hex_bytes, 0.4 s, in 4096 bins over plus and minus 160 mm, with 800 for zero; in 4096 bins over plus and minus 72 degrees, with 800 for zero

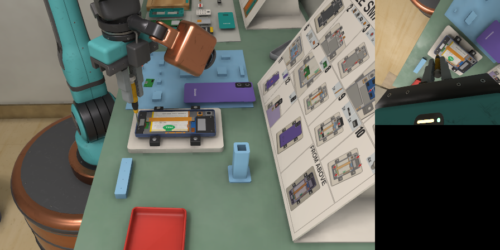R -115 385 534, 0 100 1, 66 -1 75, 15. Camera 1364, -2 66 75, 100 3 0

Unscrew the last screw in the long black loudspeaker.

8098067F47FC7FFD33FFF
